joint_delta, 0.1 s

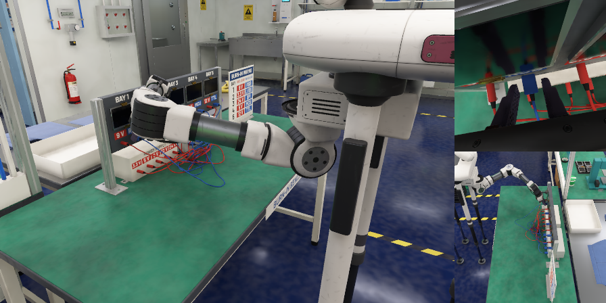R joints -37 104 92 92 -77 -70 -60, 895 -88 170, 52 1 -86, 1 -100 0, 34. Torso joints 607. Base. Camera 31 695 587, 48 -78 -39, -85 -52 -1

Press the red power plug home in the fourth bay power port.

R497503497505497497499500 B500500500
